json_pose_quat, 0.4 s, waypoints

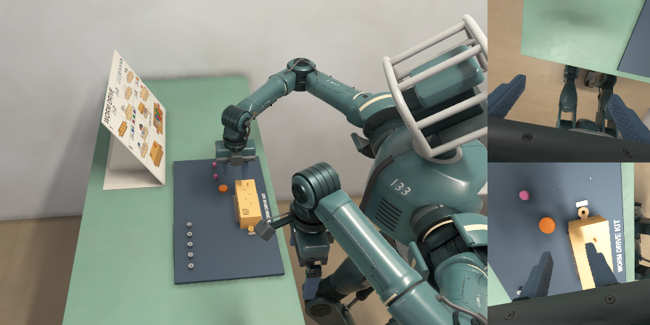R 433 -287 102, 0 0 -100, -100 0 0, 44. L 359 208 327, 0 0 -100, 0 -100 0, 110. Base. Camera 544 720 1047, -10 -74 -66, -99 11 2
{"right": {"position": [0.433, -0.287, 0.102], "rotation": [0.000, 0.708, -0.707, 0.002], "gripper": 0.044}, "left": {"position": [0.359, 0.208, 0.327], "rotation": [0.000, 1.000, 0.000, 0.000], "gripper": 0.110}, "base": [0.000, 0.000, 0.000]}

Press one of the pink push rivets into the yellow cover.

{"right": {"position": [0.478, -0.358, 0.097], "gripper": 0.033}}
